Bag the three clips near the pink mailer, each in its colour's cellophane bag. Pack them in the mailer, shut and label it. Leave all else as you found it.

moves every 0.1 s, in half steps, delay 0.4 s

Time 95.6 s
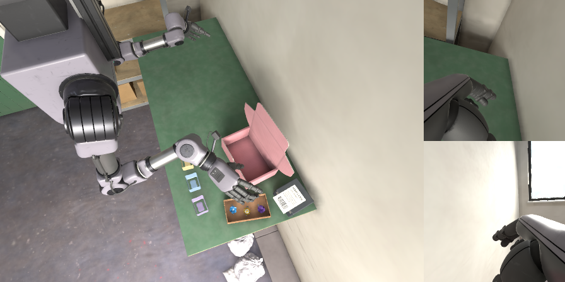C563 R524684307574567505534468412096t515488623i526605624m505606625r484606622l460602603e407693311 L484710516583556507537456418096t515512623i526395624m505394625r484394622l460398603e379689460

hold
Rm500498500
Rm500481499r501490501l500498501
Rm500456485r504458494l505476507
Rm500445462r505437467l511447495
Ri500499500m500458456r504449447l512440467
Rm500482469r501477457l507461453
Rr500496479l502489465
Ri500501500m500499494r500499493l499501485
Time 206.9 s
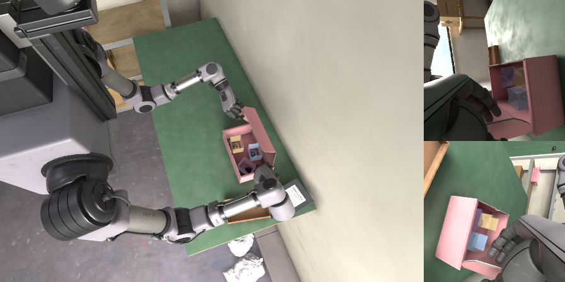C563 R551722325554562556420519557031t515524624i523570625m505570625r489540566l473538559e467690272 L526722398578561488522491597032t515477624i523430625m505430625r489460566l473463559e422692396

Rt500504500i500496500m500495500 Lt500497500i499506500m500505500
Rt500504500i500496500m500495500 Lt500497500i499506500m500505500
Rt500504500i500496500m500495500 Lt500497500i499506500m500505500
Rt500504500i500496500m500495500 Lt500496500i499506500m500505500
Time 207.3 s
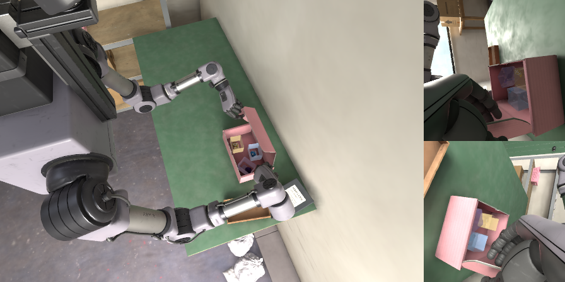C563 R551722325554562556420519557023t515528624i522566625m505565625r489540566l473538559e467690272 L526722398578561488522491597024t515473624i522435626m505435625r489460566l473463559e422692396

Rt500504500i500496500m500495500 Lt500496500i499506500m500505500
Rt500504500i500496500m500495500 Lt500496501i499506500m500505500
Rt500504500i500495500m500494500 Lt500496500i500505499m500505499
Rt500504500i500495500 Lt500495500m500505500
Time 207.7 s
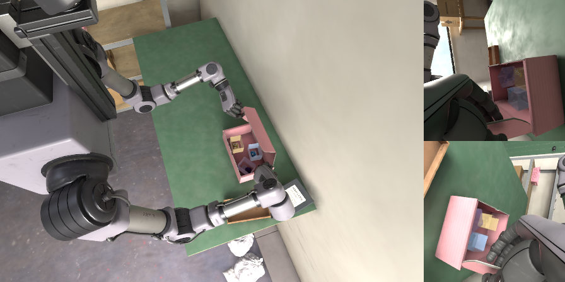C563 R551722325554562556420519557014t515532624i522562625m505559625r489540566l473538559e467690272 L526722398578561488522491597014t515470624i521442626m505441625r489460566l473463559e422692396

Rt500499500i500495500m500499499 Lt500494500
Ri500495500m500500499 Lt500496499i500502499m500501499
Rt501508498i500498499m500495498 Lt501489496i500506498m500504497r500500498l500500499
Rt502516495i500496497m500491496r500500497l500500498 Lt502483493i499509497m500508495r500500497l500500497
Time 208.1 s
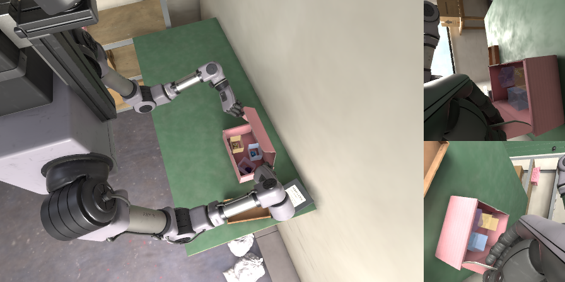C563 R551722325554562556420519557005t515536625i521557625m505554626r489540566l473538559e467690272 L526722398578561488522491597003t515465625i521449625m505447625r489460566l473463559e422692396

Rt502522492i499493496m500488494 Lt502481492i499510496m500509495
Rm500487494r500500497l500500497 Lt503481493i499511496m500510495r500500497
Rr500500497 Lr500500497l500500498
Rt503518493l500500498 Ll500500498
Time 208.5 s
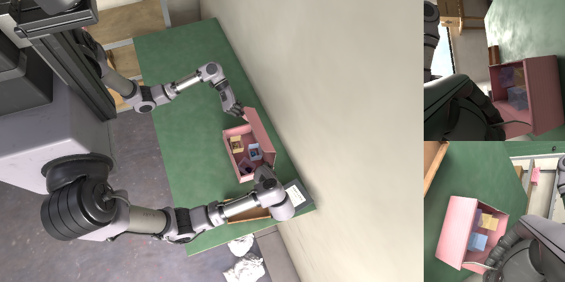C563 R551722325554562556420519557002t515536624i521552625m505553626r489540566l473538559e467690272 L526722398578561488522491597000t515463624i521449625m505448625r489460565l473463559e422692396

Rm500487493r500500497l500500498 L498500500500498500500r500500497l500500498
R494500502504506502500 L496500494496492500500l500499498
R488502503508514507500r500501497l500501498 L493502485490486499500r500499497l500499498
R484502505510518507500 L491502481486482499500
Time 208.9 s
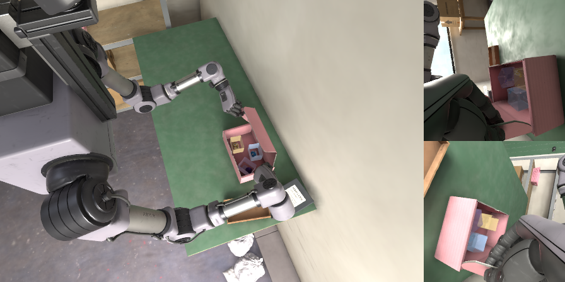C563 R551722325554562556420519557000t515538624i521552624m505553626r489540561l473538556e467690272 L526722398578561488522491597000t515463624i521450625m505449625r489460561l473463556e423692396

R485502507510516507500r500501498l500501498 L495502484486482499500t503480492r500499498l500499498
R485502509510516507500 L497502484488482497500
R485502511512518507500r500501499l500501498 L499502480488482495500
R485502511512518505500 L497504480486482495500r500499499l500499499
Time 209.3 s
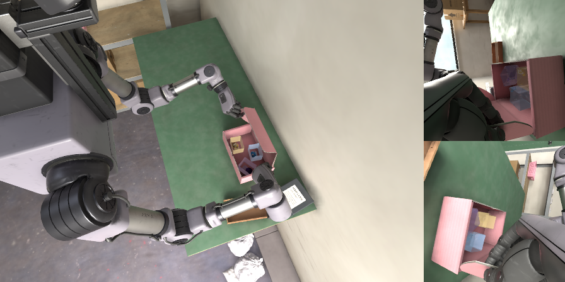C563 R549722326556562555423514562000t515538624i521551624m505553626r488541558l473538554e465691271 L525722396579561490515496599000t514463624i521451625m505449625r488459558l473462553e420693395

R487502511512516505500 L499502482486482495500
R489502513512516505500 L503500482488484493500
R489502515514516503500 L503502480488482493500
R489502515514516503500 L505502480490476495500
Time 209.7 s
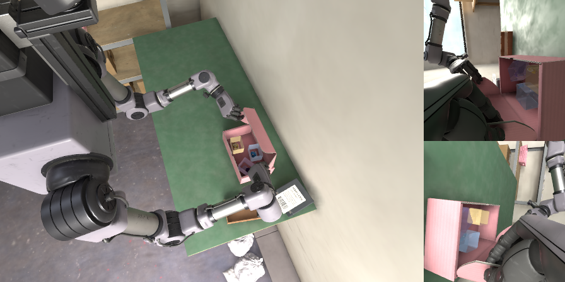C563 R546722328560561552431506573000t515539624i521552624m505552626r488542557l472539552e459693270 L525723392581558496501506600000t514462624i521451625m505449625r488459557l472461551e414695390

R489502515512516503500 L506502478494470496500
R491502513512516503500 L505500484498478498500
R491500515512516501500 L500500494t504482493i499511495r500499500
R493500520512518501500 L500500500500498498500
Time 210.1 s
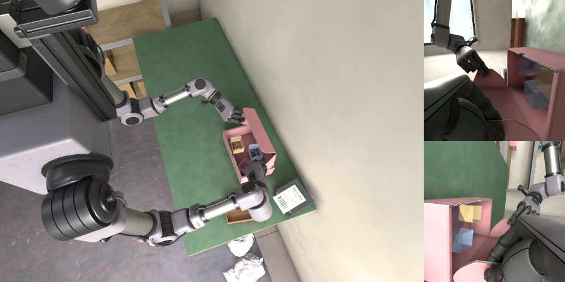C563 R544723331564558550440497580000t515539624i521552624m505552626r488542556l472540551e452695271 L525723388584555502488515598000t514462624i521450625m505448625r488458556l472460551e410696384

R493502520512522501500
R493502518508526501500
R493500520506528500500
R495500514504520500500m500487492r500501499l500501500
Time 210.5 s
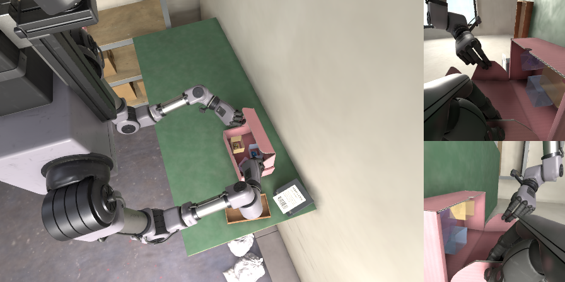C563 R542723333569555546451488586000t515539624i521552624m505552626r488542556l472540551e445696273 L526723386583554512476517596000t515462624i521450625m505449625r488457556l472460551e408696374

L500500500
hold
hold
R494510500505500490500 L492510495501496490500
